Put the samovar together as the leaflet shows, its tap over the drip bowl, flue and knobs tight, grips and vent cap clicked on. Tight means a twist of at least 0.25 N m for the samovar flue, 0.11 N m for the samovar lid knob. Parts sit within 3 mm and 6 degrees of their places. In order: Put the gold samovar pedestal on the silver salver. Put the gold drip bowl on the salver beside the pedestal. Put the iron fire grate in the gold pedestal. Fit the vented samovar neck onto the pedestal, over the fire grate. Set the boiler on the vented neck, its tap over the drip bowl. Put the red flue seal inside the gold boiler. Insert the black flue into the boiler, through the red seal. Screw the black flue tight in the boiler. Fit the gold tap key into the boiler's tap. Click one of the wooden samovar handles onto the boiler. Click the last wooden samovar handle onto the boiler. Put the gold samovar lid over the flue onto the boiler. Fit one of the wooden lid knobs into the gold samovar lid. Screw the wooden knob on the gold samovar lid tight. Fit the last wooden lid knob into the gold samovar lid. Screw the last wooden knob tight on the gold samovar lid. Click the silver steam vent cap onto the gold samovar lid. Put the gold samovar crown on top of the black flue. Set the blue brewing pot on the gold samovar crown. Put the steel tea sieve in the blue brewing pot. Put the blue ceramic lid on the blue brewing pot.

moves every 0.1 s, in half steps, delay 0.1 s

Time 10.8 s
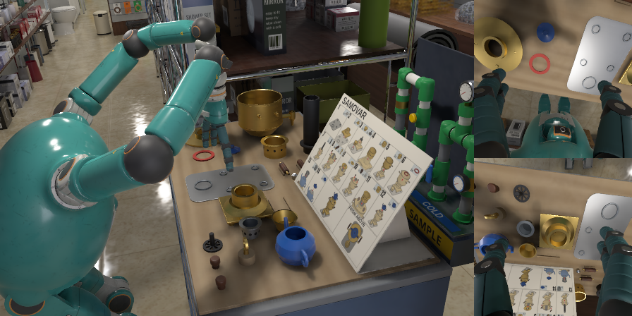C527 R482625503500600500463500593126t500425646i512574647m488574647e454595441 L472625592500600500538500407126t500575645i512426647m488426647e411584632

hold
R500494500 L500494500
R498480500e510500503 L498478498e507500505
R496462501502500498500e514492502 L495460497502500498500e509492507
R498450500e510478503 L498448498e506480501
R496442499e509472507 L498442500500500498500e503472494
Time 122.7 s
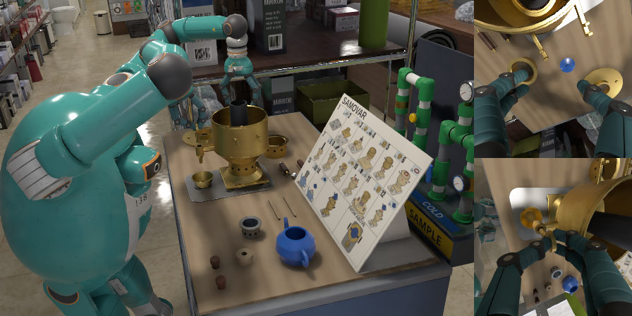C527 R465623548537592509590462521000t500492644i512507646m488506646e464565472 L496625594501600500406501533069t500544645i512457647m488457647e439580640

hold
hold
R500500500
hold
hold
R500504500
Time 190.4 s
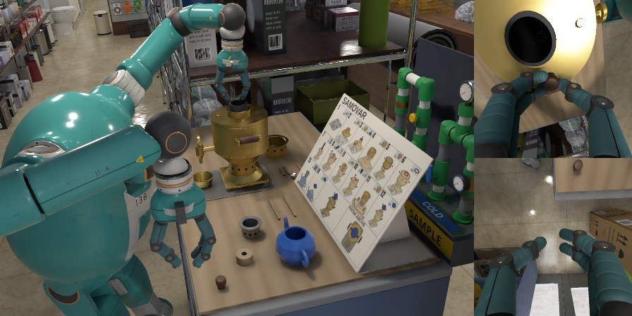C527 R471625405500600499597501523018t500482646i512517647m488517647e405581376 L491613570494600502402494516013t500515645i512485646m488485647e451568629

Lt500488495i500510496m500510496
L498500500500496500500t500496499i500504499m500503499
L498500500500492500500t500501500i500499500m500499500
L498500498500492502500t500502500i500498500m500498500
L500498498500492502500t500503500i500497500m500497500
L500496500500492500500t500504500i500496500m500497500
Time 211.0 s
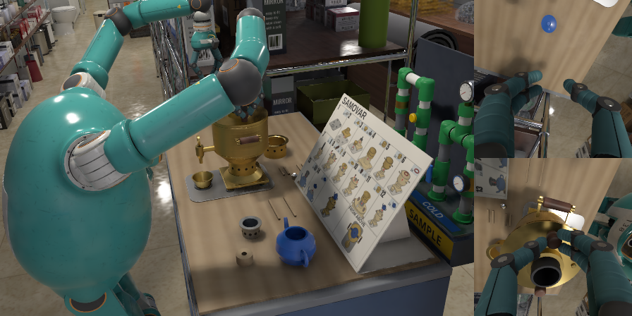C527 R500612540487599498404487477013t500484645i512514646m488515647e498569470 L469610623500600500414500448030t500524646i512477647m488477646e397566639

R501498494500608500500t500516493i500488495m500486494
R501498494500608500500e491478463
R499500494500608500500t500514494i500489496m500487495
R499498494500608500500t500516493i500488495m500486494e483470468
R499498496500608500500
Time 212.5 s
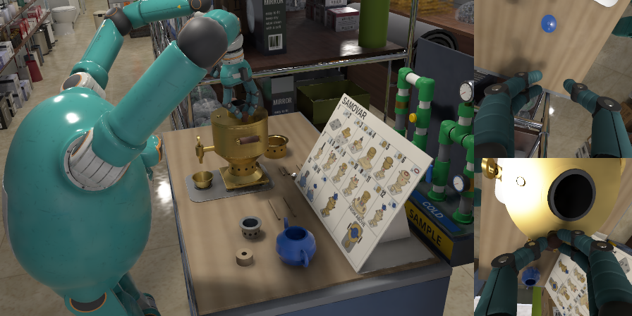C527 R498613540512599504590487541012t500485645i512514646m488515647e481545465 L469610623500600500414500448030t500524646i512477647m488477646e397566639

R502498500500608498500e463470540 Le498494498
R504502499500608498500e481488537 Le505508503
R506500499500608498500
R506498499500600498500e496502527
R504498497500564498500
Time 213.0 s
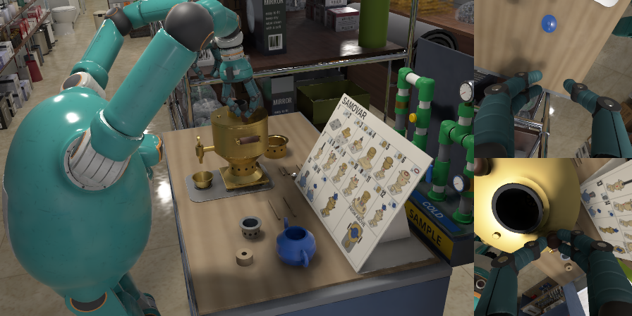C527 R499613541511599492584487447012t500484645i512513646m488514646e476542474 L469610623501600500414501448030t500524646i512477647m488477646e397567639

hold
R501498496e504502497
R501500496498500500500
hold
hold
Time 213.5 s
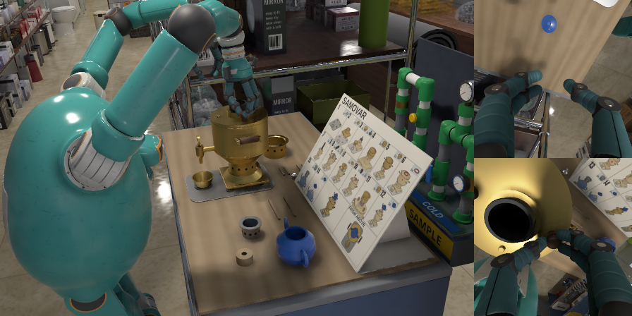C527 R498613541510599490578487438012t500484645i512513646m488514646e477543475 L469610623500600500414501448030t500524646i512477647m488477646e397567639

hold
R503498495500494498500t500510496i500493497m500492497
R501498496500492500500t500502500i500499500m500499500
R501498496498490500500t500499500i500501500m500501500
R501498496498490500500t500498500i500503500m500503500
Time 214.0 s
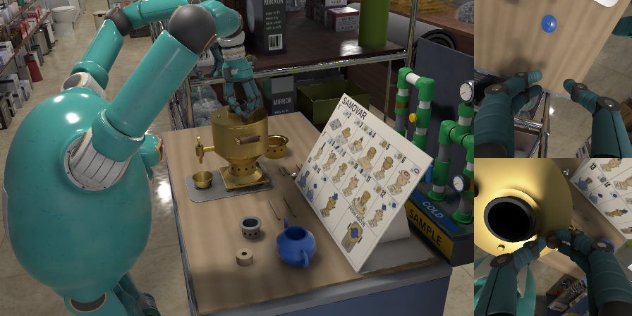C527 R499612541510599491580487442015t500482646i512514646m488515647e478543474 L469610623500600500414501448030t500524646i512477647m488477646e397567639

R501496496498488498500t500498500i500504500m500504500
R500494498500482498500t500498499i500504500m500504500
R498490498500446500500
R497490496498406502500e519512465
R499494496498388502500i500502500m500501500e523516462
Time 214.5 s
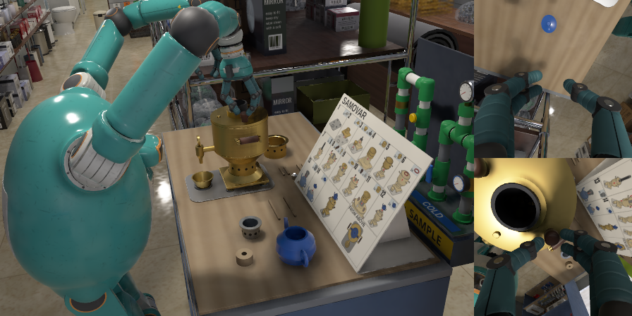C527 R499610540513599497599486490023t500479645i512518646m488519647e480544470 L469610623500600500414501448030t500524646i512477647m488477646e397567639

R500498498500384500500m500501500
R499502496500384500500m500501500
R501500496500386500500i500501500e530532468
R502500498498386500500
R502500498498384500500e525532478
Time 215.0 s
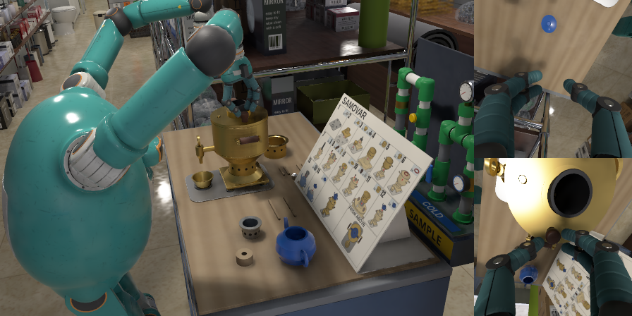C527 R499610539510599509563486576024t500479645i512520646m488520647e488552460 L469610623500600500414501448030t500524646i512477647m488477646e397566639

R504500497500384502500
R504500499500386502500
R504500499500386500500e524536501
R504500501500384500500
R503500504498384500500e517528520
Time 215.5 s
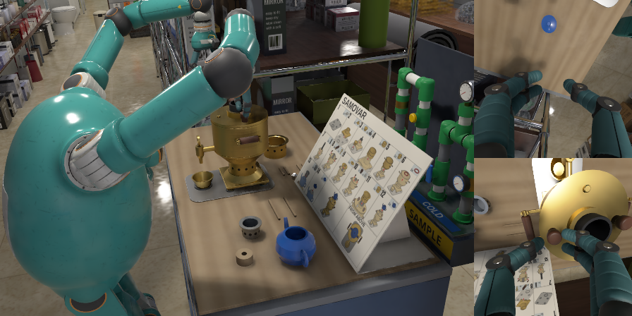C527 R500610539496599513462486591024t500479645i512520646m488520647e495563458 L469610623500600500414500448030t500524646i512477647m488477646e398567639

R503500504500386500500
R503500504500386500500
R503502504500384500500e513526535
R501500506500384498500
R499500504500386498500e506518540
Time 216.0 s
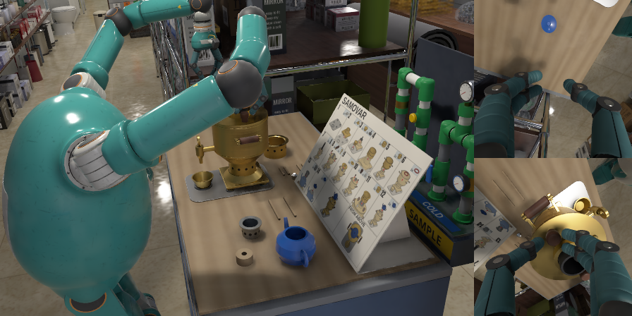C527 R500610540487599502401486509024t500479645i512520646m488520647e499570467 L469610623500600500414500448030t500524646i512477647m488477646e398567639

R499504504500386500500e501512536
R499508504500384500500e494498531
R499512504500384500500e496500527
R499510504500392500500e499508522
R498508500498434500500
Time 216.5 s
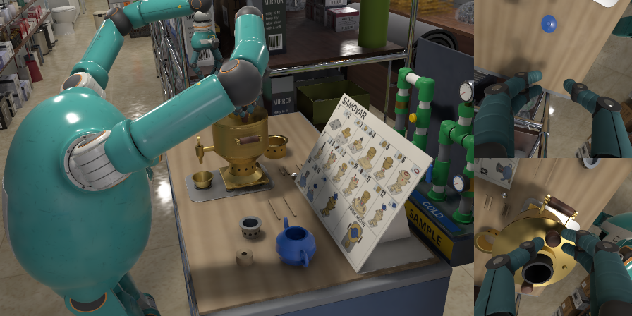C527 R500612540491599489445486418024t500479645i512520646m488520647e499572475 L469610623500600500414500448030t500524646i512477647m488477646e397567639

R498502500500476498500
hold
hold
R500500500500498500500t500503500i500496500m500496500
R500500500500494500500t500504500m500495500
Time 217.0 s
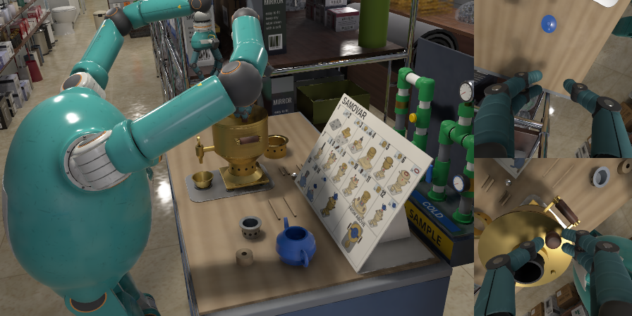C527 R500612540493599488455486412021t500480645i512519646m488518647e499572476 L469610623500600500414501448030t500524646i512477647m488477646e397567639

R500500500500492500500i500495500m500495500
R500500500500492500500t500504500i500495500m500495500
R500500500500498500500t500499500i500495500m500495500
R500500500500506500500i500495500m500500499
R500500500500508500500t500506498i500497498m500496498
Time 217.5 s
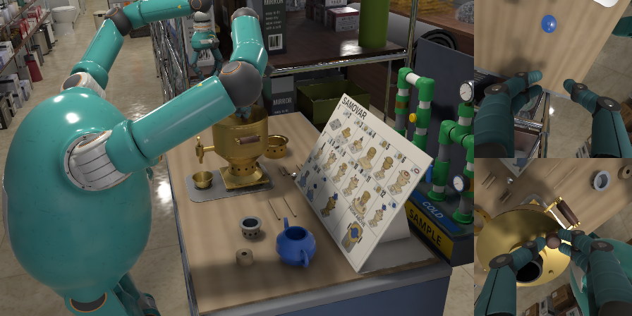C527 R500612540493599488457486411017t500481645i512514647m488515647e499572476 L469610623500600500414501448030t500524646i512477647m488477646e397566639

R500500500500516500500t500513496i500494497m500492497
R502500500500550500500t500513495i500494497
R504500497500588500500t500511496i500493497m500492497e499488480
R503498495502606500500i500492497m500491497
R501498496502608500500t500511496m500490496
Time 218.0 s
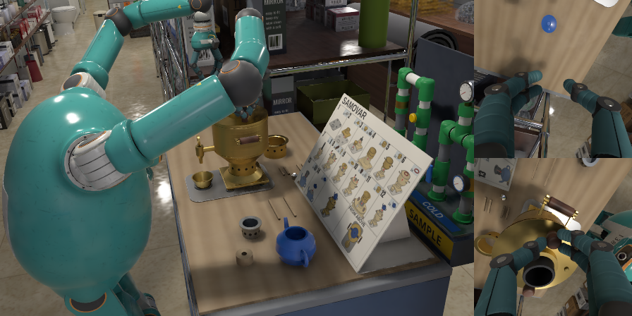C527 R500613540488599494415487449014t500483645i512514646m488514646e499571472 L469610623500600500414500448030t500524646i512477647m488477646e398567639

R501498496500608500500t500512495i500491496m500489496e495482466
R501498494500608500500t500513495
R499498494500608500500i500490497m500488496e491478465
R499500494500606500500t500515494i500489496m500487495
R499498494500606500500e483470468
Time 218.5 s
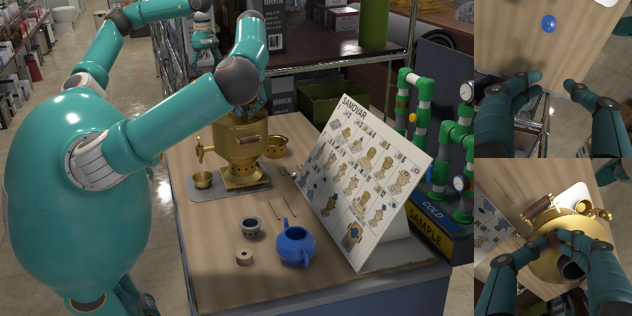C527 R500612540489599507412487545013t500484645i512514646m488514647e497566463 L469610623501600500414501448030t500524646i512477647m488477646e397567639

R499500494500608500500
R497498496500608500500
R497498496500608500500e479468483
R497498496500608500500
R498498498500608500500e473462498
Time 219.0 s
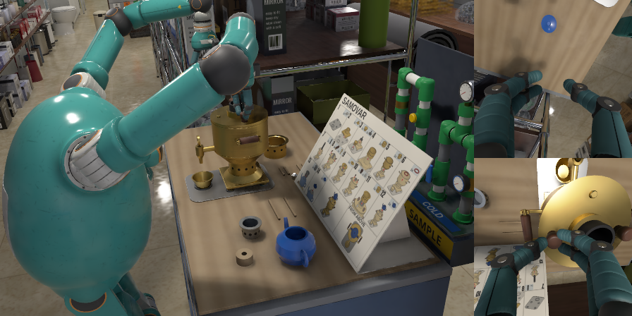C527 R499613539500599513492487599013t500484645i512514646m488515647e492557458 L469610623500600500414500448030t500524646i512477647m488477646e398567639

R498498498500608498500
R498498498500608498500e469460510
R500498500500608498500
R500498500500608500500e469464527
R500498500500608500500
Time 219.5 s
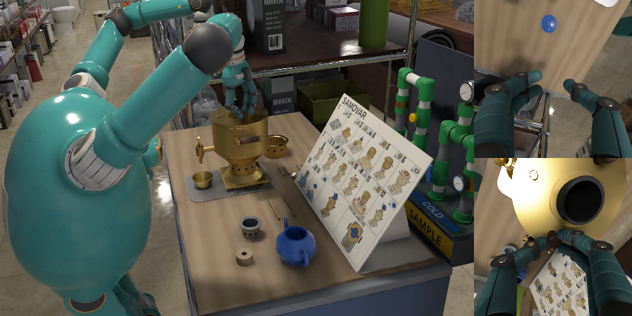C527 R498613540511599507580487559013t500484645i512514646m488514647e484548463 L469610623500600500414500448030t500524646i512477647m488477646e397567639

R502498500500608498500e467468537
R504502499500608498500
R504498499500608498500e467476541 Le498498500
R504502499500608500500e481490539
R504500499500602498500
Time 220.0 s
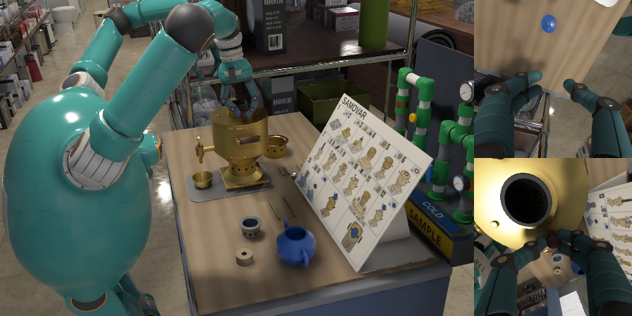C527 R498613541511599494592487463013t500484645i512513646m488514646e477542473 L469611623500600500414500448030t500524646i512477647m488477646e398566639

R504498497500564498500e496500517
hold
hold
hold
R501500496498496498500t500512496i500492497m500491497
R501500496498492500500t500504499i500497499m500497499
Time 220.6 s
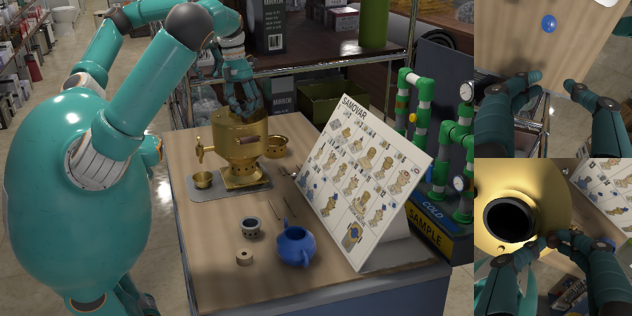C527 R499613541510599491578487439013t500483645i512513646m488513646e476542475 L469610623500600500414501448030t500524646i512477647m488477646e397566639

R501498496498490500500t500499500i500501500m500501500
R501498496498490500500t500498500i500502500m500502500
R500496498500488500500t500498499i500504500m500504500
R500494498500480500500t500498499i500504500m500504500
R500492498500446500500
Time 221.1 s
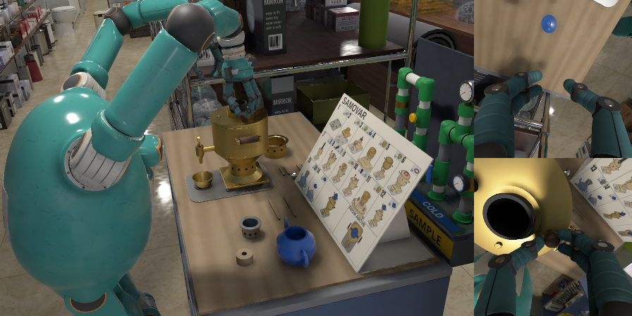C527 R499612540511599492583487447019t500479646i512516646m488516647e477542473 L469610623500600500414500448030t500524646i512477647m488477646e397566639

R497490496498406500500m500502500e518510467
R497494496498388500500i500502500m500502500e521514463 Le502504502
R497496496500386500500i500502500m500502500
R501504496500386500500i500502500
R504498497500384500500e529530462
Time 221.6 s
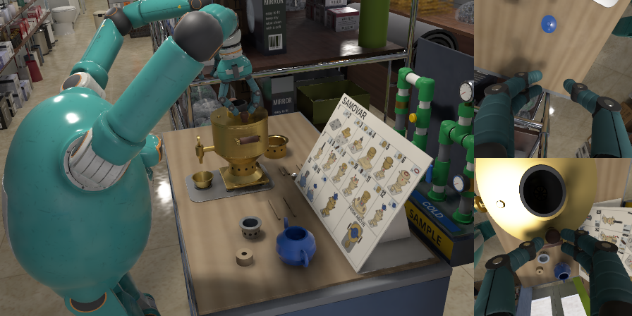C527 R499610539513599505589486543024t500478645i512519646m488520647e484548463 L469610623500600500414501448030t500524646i512477647m488477646e397566639

R502500498498384500500m500501500
R500500498498386500500e529536476
R504500497500386500500
R504500499500386502500e527538490
R504502499498386502500
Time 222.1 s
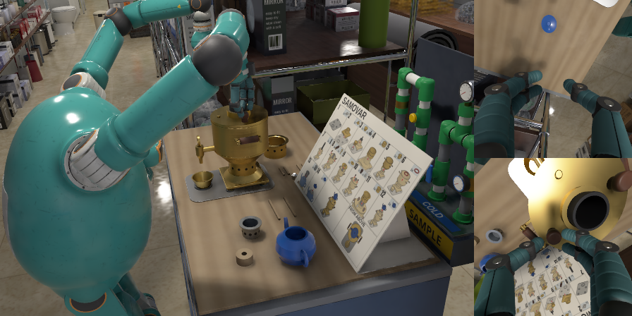C527 R499610539504599513515486598025t500478645i512520646m488520647e492558458 L469610623501600500414501448030t500524646i512477647m488477646e397566639

R504500501498384500500e520530511
R505502503500384500500
R503500504500384500500
R503500504500384500500e514526530
R503500504500386500500
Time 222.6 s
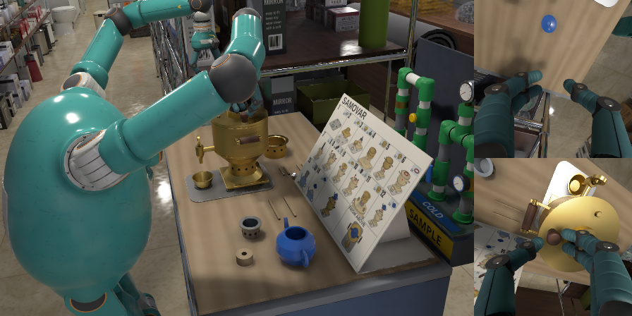C527 R500610539490599509420486558025t500478645i512520646m488521647e497566463 L469610623500600500414501448030t500524646i512477647m488477646e397566639

R501500504500386498500
R501502504500384498500e507522537
R499504504500384500500
R499508504500386500500e499504533
R499510504500386500500e494494527
